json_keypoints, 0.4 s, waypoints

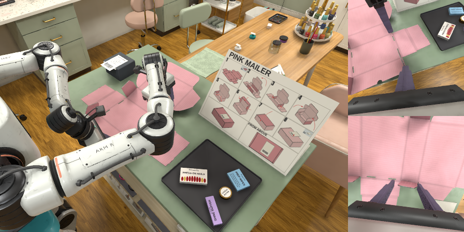R 595 -110 64, 15 0 -99, 99 0 15, 80. L 357 -107 64, 48 -13 -87, -27 -96 0, 0. Base. Camera 107 -594 776, 51 45 -74, 66 -75 0
{"right": {"points": [576.8, -109.2, 182.3, 545.1, -109.5, 56.2, 644.1, -109.6, 71.1]}, "left": {"points": [299.5, -91.6, 168.1, 354.0, -116.9, 63.7, 359.3, -97.6, 63.7]}, "base": [0.0, 0.0, 0.000]}

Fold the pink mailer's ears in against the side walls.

{"right": {"points": [558.5, -107.9, 194.9, 528.7, -108.0, 70.6, 616.1, -108.4, 80.8]}, "left": {"points": [324.0, -88.4, 173.1, 393.1, -114.1, 77.8, 397.6, -94.6, 77.9]}}
